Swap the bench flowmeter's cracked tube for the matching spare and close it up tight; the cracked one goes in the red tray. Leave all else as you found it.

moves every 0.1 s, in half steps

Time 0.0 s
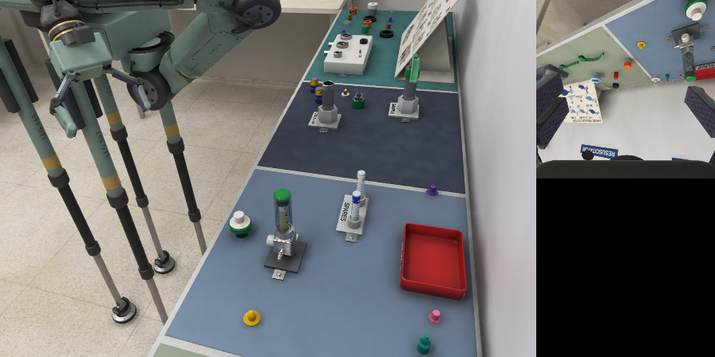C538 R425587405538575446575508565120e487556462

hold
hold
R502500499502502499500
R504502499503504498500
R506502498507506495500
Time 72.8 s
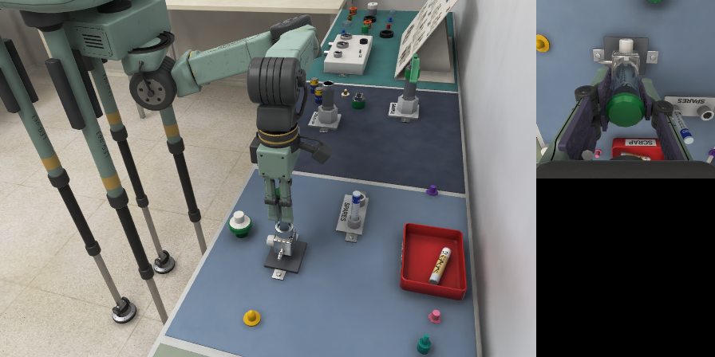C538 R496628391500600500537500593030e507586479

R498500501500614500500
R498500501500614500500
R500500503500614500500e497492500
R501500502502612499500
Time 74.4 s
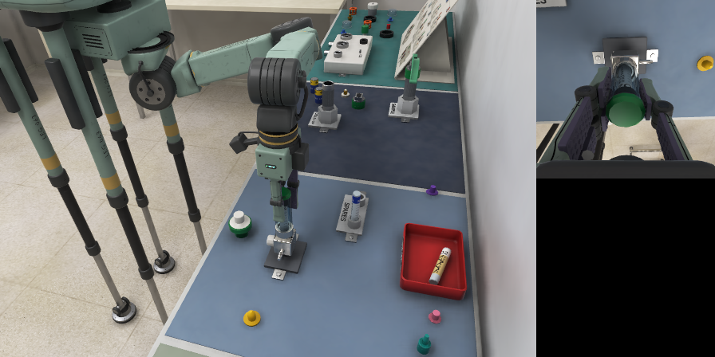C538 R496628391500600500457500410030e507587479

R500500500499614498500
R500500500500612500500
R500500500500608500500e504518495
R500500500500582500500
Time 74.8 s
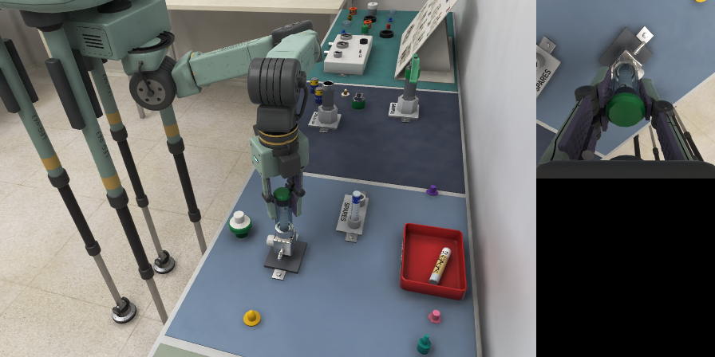C538 R496628391500600500406500467030e507588479

R500500500500552500510
R500500500500524500500
hold
hold
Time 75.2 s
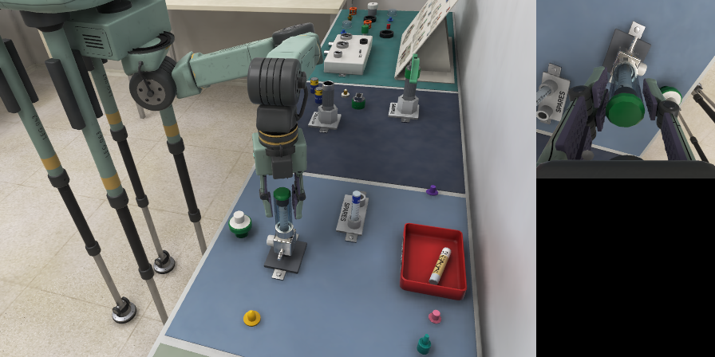C538 R496628391500600500400500491040e508589478

R500500500500492500500
R500500500500454500500
R500500500500414500500
R500500500500392500500
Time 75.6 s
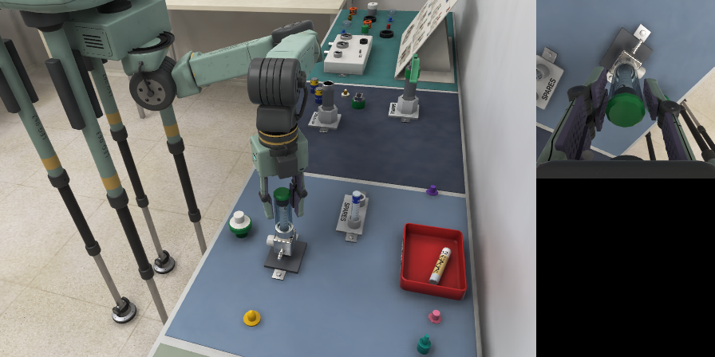C538 R496628391500600500408500461040e507587479

R500500500500388500500
R502500499500386500500
R502500499500386500500
R500500500500386500500
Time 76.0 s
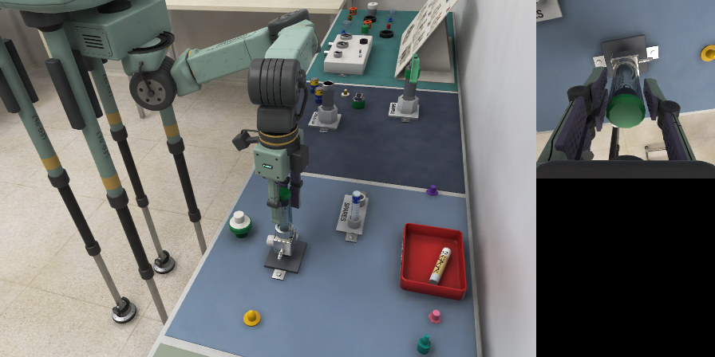C538 R496629391500600500454500411040e506582480

R500500500500386500500
R500500500500388500500
R500500500500386500500e493482505
R500500500498388501500e498492504
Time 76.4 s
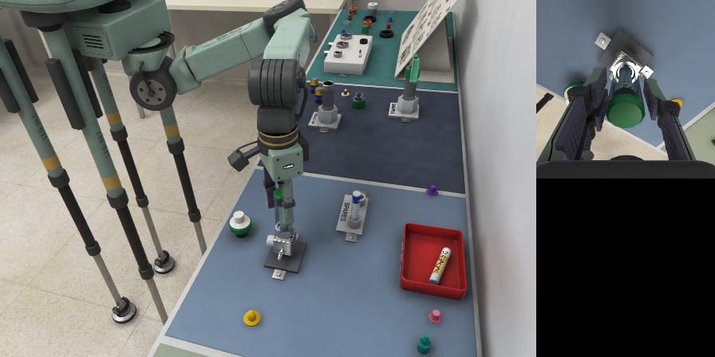C538 R496629391500600500542500409040e504577481

R501500502498388501500e500498503
R501500502500386500500e503506500
R500500500500388500500
R500500500500386500500e500500497
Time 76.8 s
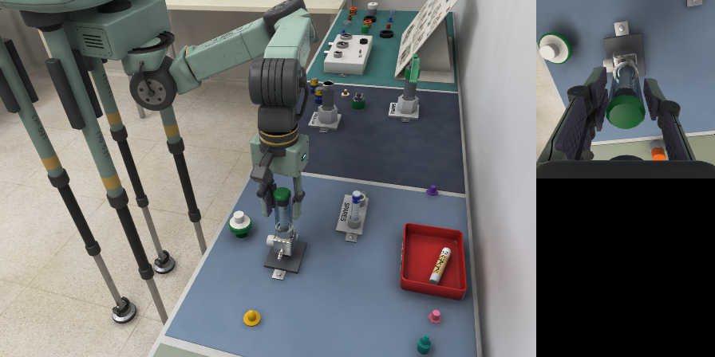C538 R496629391500600500594500466040e504576481

R501500502500386500500e502502499
R500500500500386500500
R500500500500386500500e500502500
R498498501500388500500
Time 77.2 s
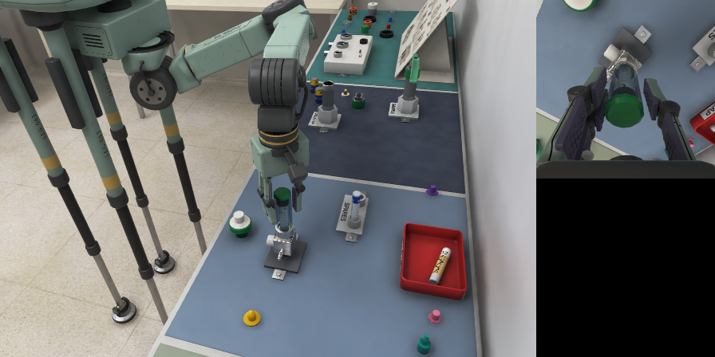C538 R496629391500600500593500536040e504576481

R500502500500388500500e503508500
R500498500500386500500e503506500
R500502500501388502500
R500500500500388500500e500500500
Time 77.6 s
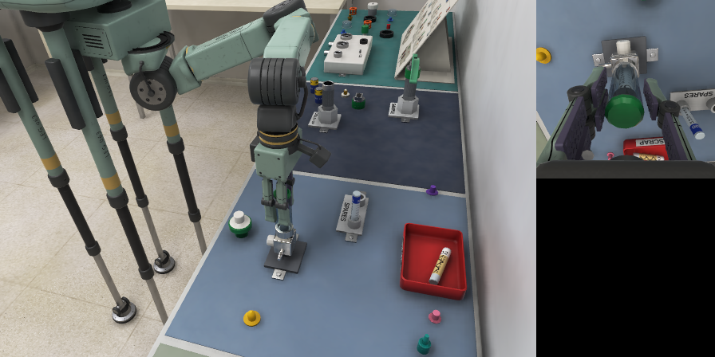C538 R496629391500600500530500595040e504576481

R500498500500386500500e500500500
R498500501500386500500e503506500
R500500500500388500500e501502502
R499500498500386500500
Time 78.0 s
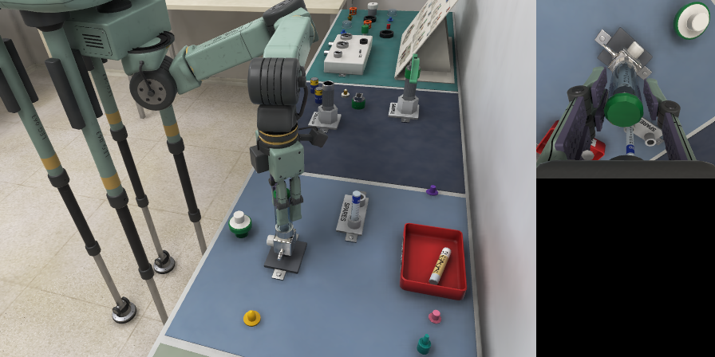C538 R496629392500600500453500588040e504577481

R500500500500390500500
R500500500500416500500
R500500500500448500500
R500500500500478500500
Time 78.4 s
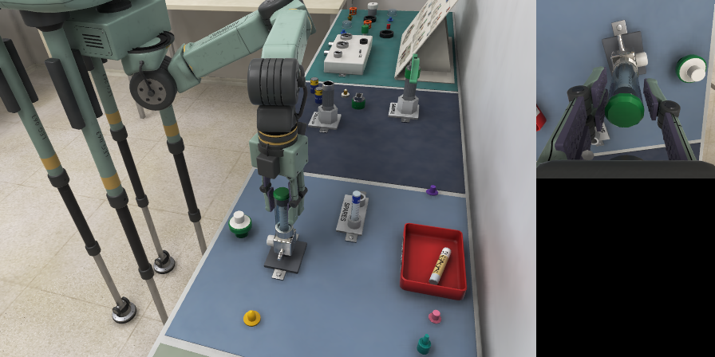C538 R496629392500600500413500549040e502572482

hold
hold
R500500500500500500480
hold
